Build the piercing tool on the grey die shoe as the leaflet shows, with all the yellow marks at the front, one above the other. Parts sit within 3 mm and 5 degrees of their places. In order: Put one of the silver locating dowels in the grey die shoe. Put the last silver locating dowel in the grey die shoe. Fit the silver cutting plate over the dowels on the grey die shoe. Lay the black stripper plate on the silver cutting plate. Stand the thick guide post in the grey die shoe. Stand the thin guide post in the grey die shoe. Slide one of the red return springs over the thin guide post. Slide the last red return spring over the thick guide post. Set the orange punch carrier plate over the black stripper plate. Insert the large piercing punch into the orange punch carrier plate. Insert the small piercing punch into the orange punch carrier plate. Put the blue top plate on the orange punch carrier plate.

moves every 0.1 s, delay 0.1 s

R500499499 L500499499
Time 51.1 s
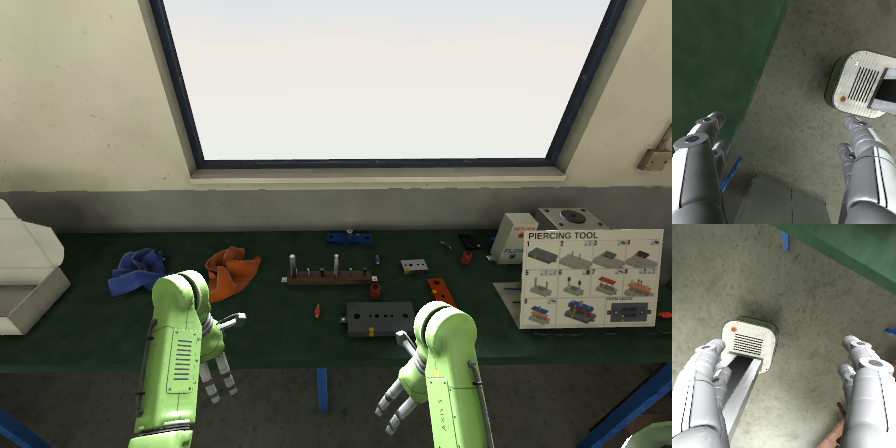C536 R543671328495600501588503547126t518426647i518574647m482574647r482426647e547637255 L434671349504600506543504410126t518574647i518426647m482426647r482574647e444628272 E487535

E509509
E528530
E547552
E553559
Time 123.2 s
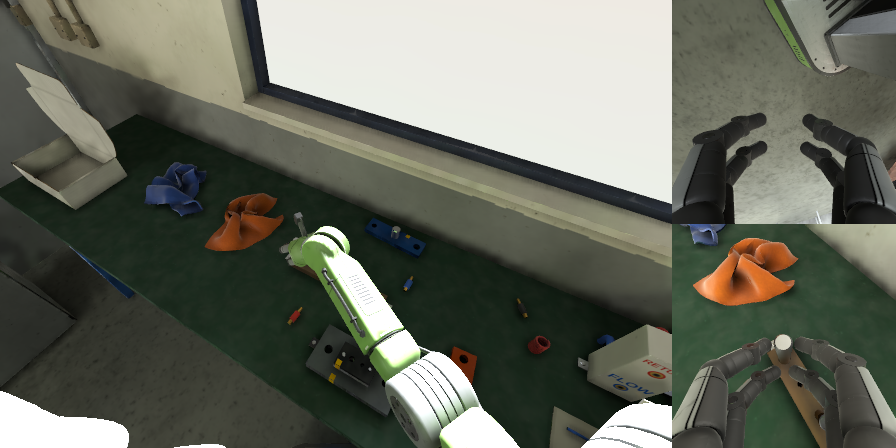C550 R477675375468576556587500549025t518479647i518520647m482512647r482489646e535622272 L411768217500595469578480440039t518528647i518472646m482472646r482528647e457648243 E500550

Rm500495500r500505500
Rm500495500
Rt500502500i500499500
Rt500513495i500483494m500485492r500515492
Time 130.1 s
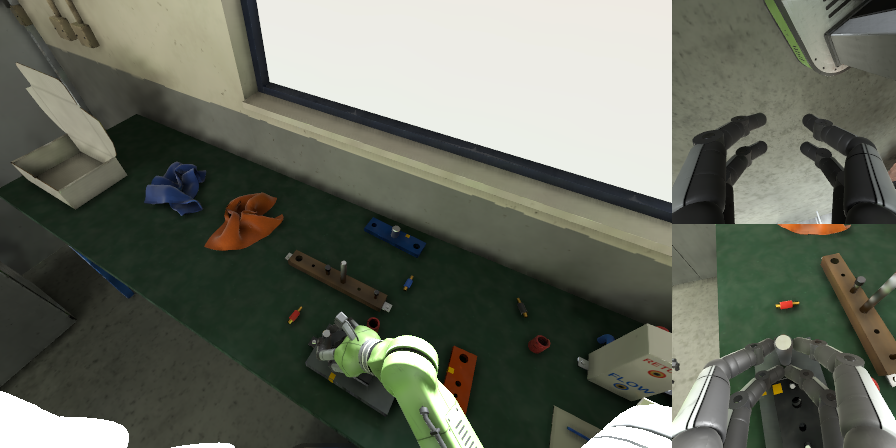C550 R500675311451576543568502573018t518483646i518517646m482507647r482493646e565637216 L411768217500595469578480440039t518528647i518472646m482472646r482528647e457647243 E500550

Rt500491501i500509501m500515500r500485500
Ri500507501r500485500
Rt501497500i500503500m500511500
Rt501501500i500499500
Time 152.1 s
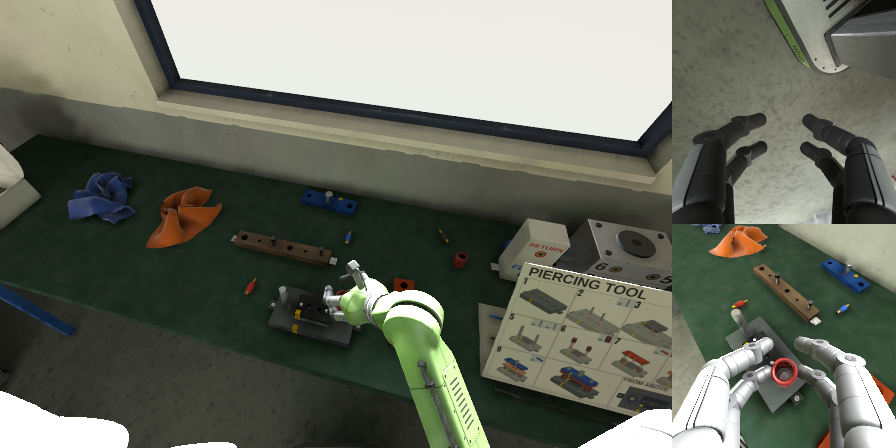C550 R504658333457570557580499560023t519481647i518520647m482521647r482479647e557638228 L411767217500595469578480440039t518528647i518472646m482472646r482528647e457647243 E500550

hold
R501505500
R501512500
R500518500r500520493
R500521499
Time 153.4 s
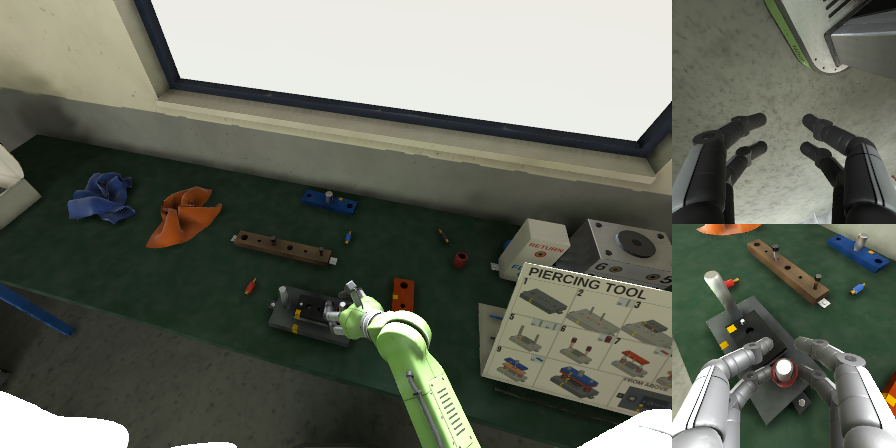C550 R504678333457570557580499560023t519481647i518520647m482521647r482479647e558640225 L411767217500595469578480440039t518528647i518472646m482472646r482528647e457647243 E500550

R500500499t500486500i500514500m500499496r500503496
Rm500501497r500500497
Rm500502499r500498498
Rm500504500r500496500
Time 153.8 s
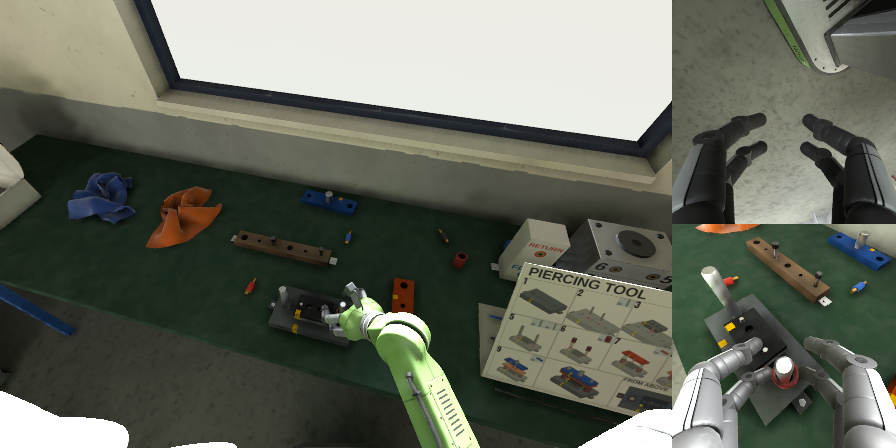C550 R504679333457570557580499560049t519467647i518532647m482523644r482479644e558640225 L411767217500595469578480440039t518528647i518472646m482472646r482528647e457647243 E500550

Rm500505501r500494501
Rm500508502r500491503
Rm500507503r500491503
Rm500506502r500493502
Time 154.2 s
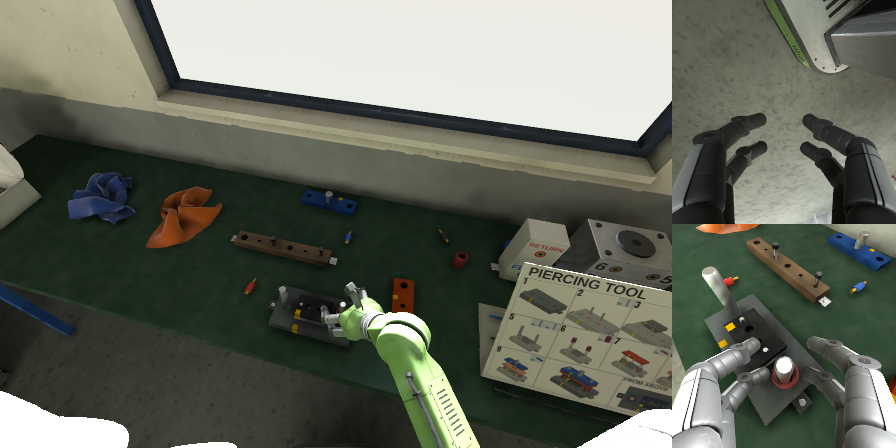C550 R504679333457570557580499560052t519466647i518534647m482528645r482473645e558640225 L411767217500595469578480440039t518528647i518472646m482472646r482528647e457647243 E500550

R503497496
R508492490t500501500i500499500m500499500r500501500
R512486485500501500500t500502500i500498500e504497484
R513481483500502500500t500516496i500478494m500478494r500521494e505495482
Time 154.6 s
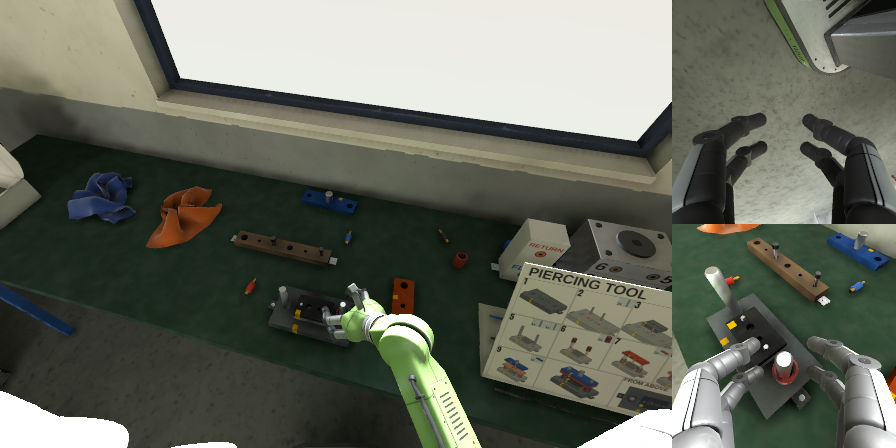C550 R506677331457570557580499560052t519466647i518534647m482533647r482467647e558639223 L411767217500595469578480440039t518528647i518472646m482472646r482528647e457647243 E500550

R512475488500506500500t500503500i500497500m500498500r500502500e505493487
R511467498500512500500t500513497i500482496m500483496r500517496e505494496
R519473510501515500500t500495502i500508503m500508503r500492503e500498502
R533487520501517501500t500496501
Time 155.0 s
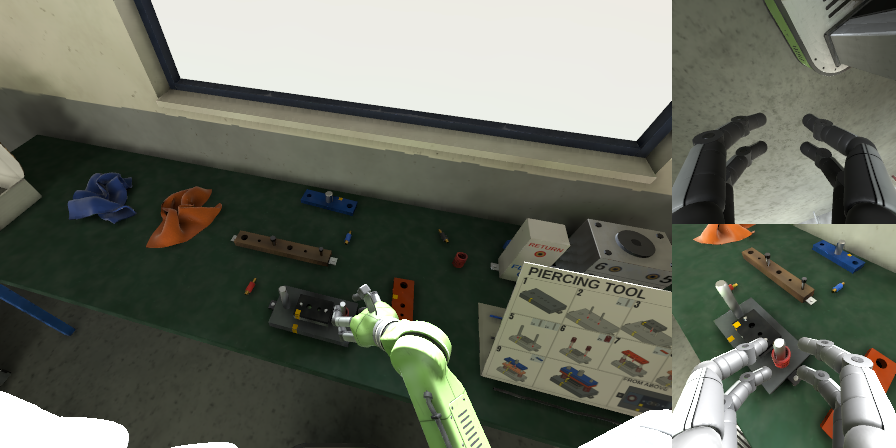C550 R511666327463570561585499552033t519475646i518524645m482523645r482477645e561637218 L410767217500595469578480440039t518528647i518472646m482472646r482528647e457647244 E500550

R542497526501518501500i500510502
R544500527501517500500
R545500527501517500500m500502500
R545500527501518500500
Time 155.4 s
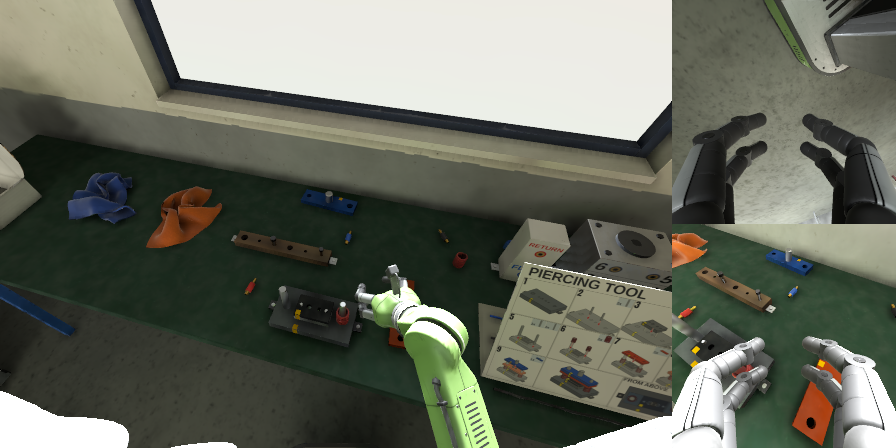C550 R528663337479568570596500529042t519471647i518529647m482529647r482471647e556638220 L411767217500595469578480440039t518528647i518472646m482472646r482528647e457647243 E500550

R544500527501518499500
R545500528501517499500
R545501528501517500500
R544501527501518500500
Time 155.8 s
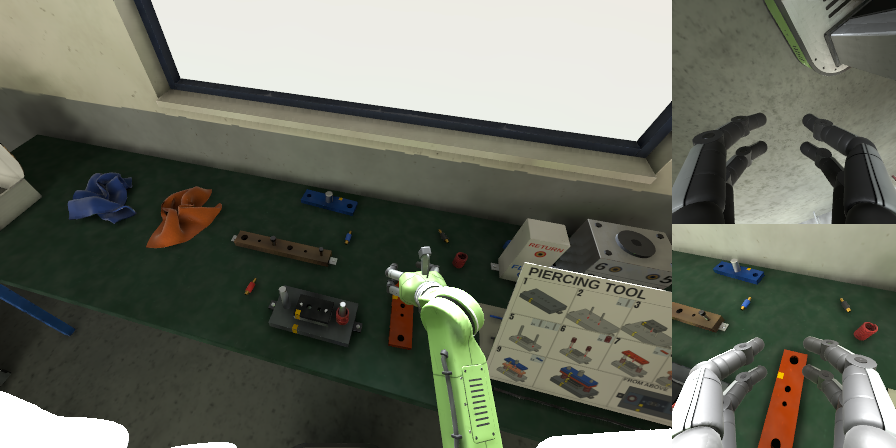C550 R547663349497568574600500504043t519471647i518530647m482530647r482471647e552640228 L411767217500595469578480440039t518528647i518472646m482472646r482528647e457647243 E500550

R544500527501518499500
R545500527501517499500
R545500528502517499500
R544500528502518499500
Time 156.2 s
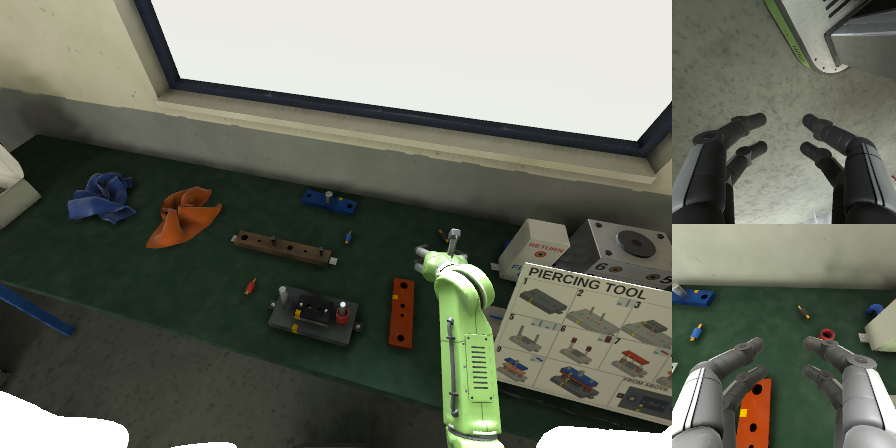C550 R567663361515567573598500479043t519471647i518530647m482530647r482471647e551641241 L411767217500595469578480440039t518528647i518472646m482472646r482528647e457647243 E500550

R543501527501518499500
R542503526501518499500
R533514520501517499500
R518529511501515499500
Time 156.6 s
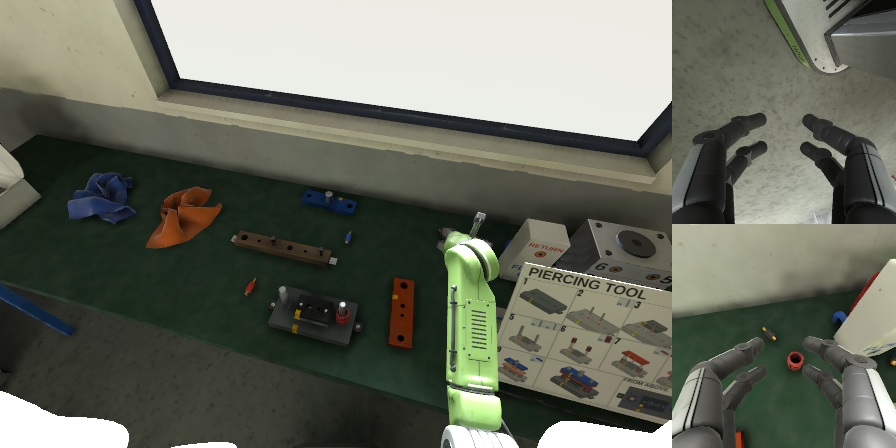C550 R586664372534565567589500454043t519471647i518530647m482530647r482471647e553640256 L411767217500595469578480440039t518528647i518472646m482472646r482528647e457647243 E500550

R506534504501511499500
R500529501501506500500
R499518499500502500500
R499508498
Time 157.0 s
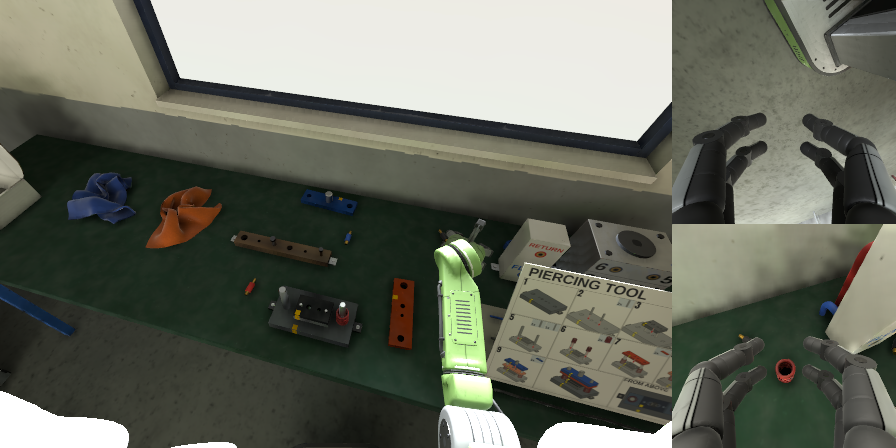C550 R592676375546564562580501440043t519471647i518530647m482530647r482471647e553641260 L410767217500595469578480440039t518528647i518472646m482472646r482528647e457647243 E500550

hold
hold
R500501500
R503505502
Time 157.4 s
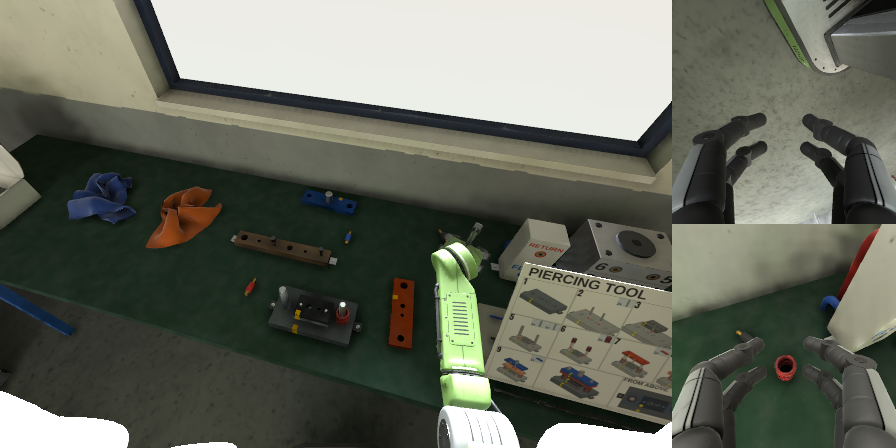C550 R591678375546564561580500440043t519471647i518530647m482530647r482471647e553641260 L410767217500595469578480440039t518528647i518472646m482472646r482528647e457647243 E500550

R505508504
R505511505
R505512504
R503509503
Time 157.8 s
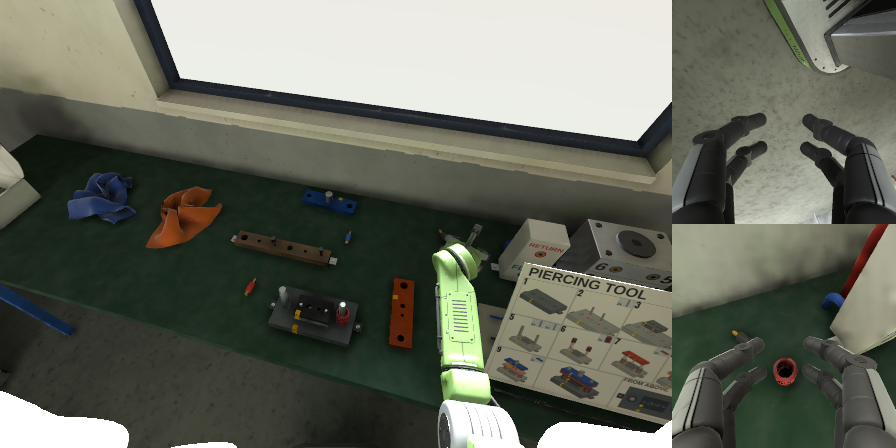C550 R593682377546565561580500440043t519471647i518530647m482530647r482471647e554641262 L410767217500595469578480440039t518528647i518472646m482472646r482528647e457647243 E500550

R501508500
hold
hold
hold
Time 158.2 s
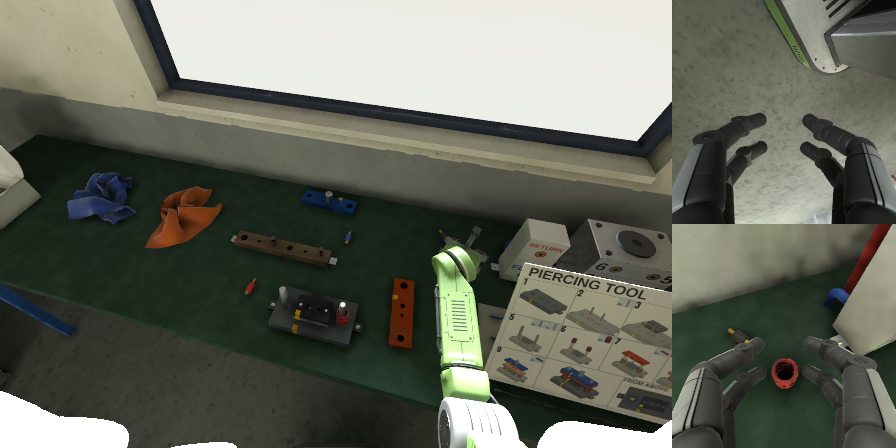C550 R594685378546565561580500440043t519471647i518530647m482530647r482471647e554641263 L410767217500595469578480440039t518528647i518472646m482472646r482528647e457647243 E500550

Rt500505500i500495500m500495500r500505500
hold
Rt500505500i500495500m500495500r500505500
Rt500505500i500495500m500495500r500506500
Rt500505500i500495500m500495500r500505500
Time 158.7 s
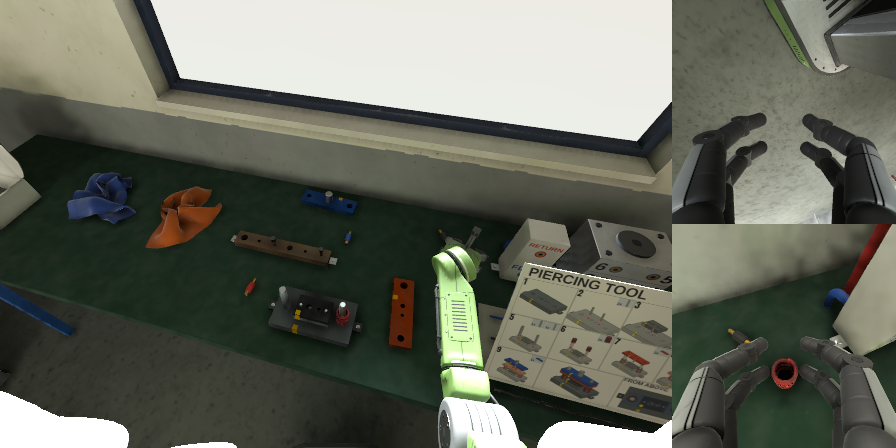C550 R594685378546565561580500440034t519475647i518525647m482525647r482475647e554641263 L410767217500595469578480440039t518528647i518472646m482472646r482528647e457647243 E500550

Rt500505499i500493498m500493498r500507498
Rt500518493i500474489m500473489r500526489
Rt500528485i500460477m500458476r500541476
Rt500523488i500467481m500460478r500539478
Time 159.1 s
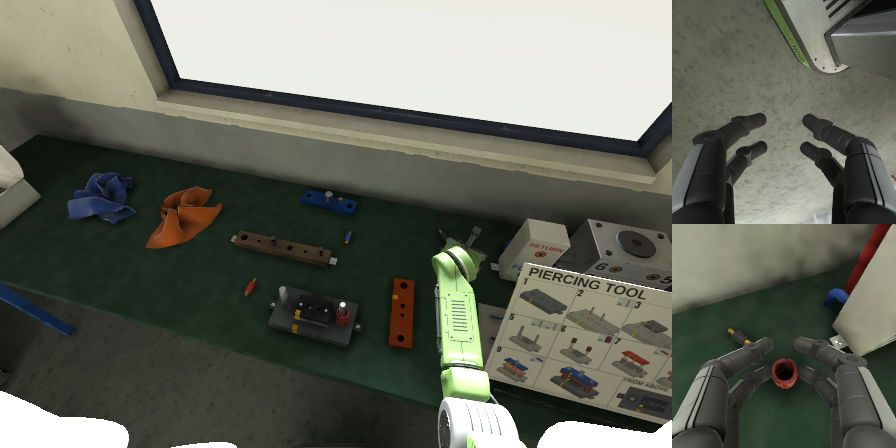C550 R594685378546565561580500440016t519484645i518516644m482521646r482479646e554641263 L410767217500595469578480440039t518528647i518472646m482472646r482528647e457647243 E500550

Rt500488505i500516507m500499501r500501501
Rt500487505i500518508m500499501
hold
Rt500494502m500497500
